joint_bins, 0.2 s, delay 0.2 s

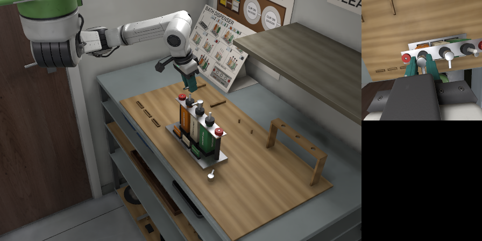R joints -61 65 79 117 -59 -100 -47, 768 21 231, 27 1 -96, 0 -100 -1, 22. Torso joints 569. Base. Camera 154 -934 950, 41 68 -61, 86 -51 0

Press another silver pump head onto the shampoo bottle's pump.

127 127 129 128 129 129 129 36 128 128 128 128
